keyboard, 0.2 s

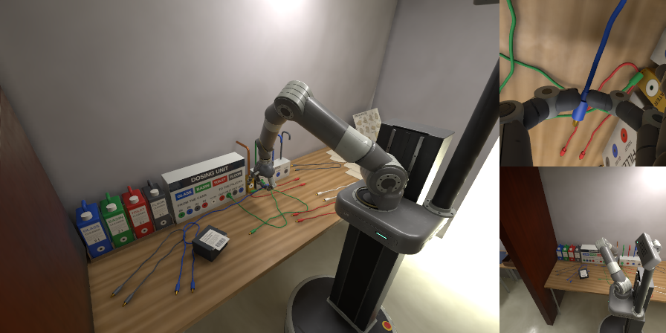R 73 714 1050, 1 99 11, -70 -7 71, 5, tips 0 -14 158, 30 95 176, 0 14 160, -30 95 176. Base. Camera 841, -1 48 88, 100 1 0

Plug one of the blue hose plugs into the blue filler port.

> d39 f2 w28 q2 x5
